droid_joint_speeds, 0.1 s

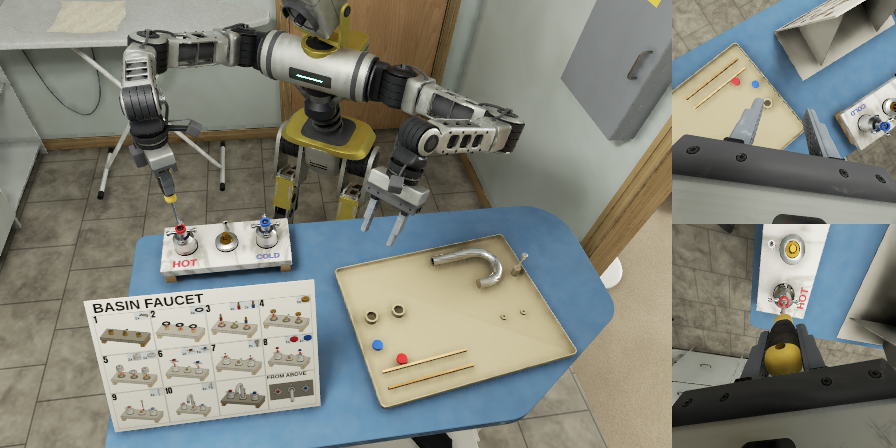R joints 110 22 -95 61 -75 101 -104, 545 -152 286, 1 0 -100, 59 80 0, 31. L joints 106 67 -82 102 -90 84 22, 498 319 297, 46 -12 -88, -24 -97 0, 50. Torso joints 432. Base. Camera 1108 426 1040, -61 -20 -76, -36 93 5

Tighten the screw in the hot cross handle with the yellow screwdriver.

[0.08, 0.01, -0.12, 0.05, 0.08, -0.05, 1.94, 0.80, 0.01, 0.00, 0.01, 0.00, 0.01, 0.01, -0.01, 0.54, -0.004, 0.000, 0.000, 0.00]
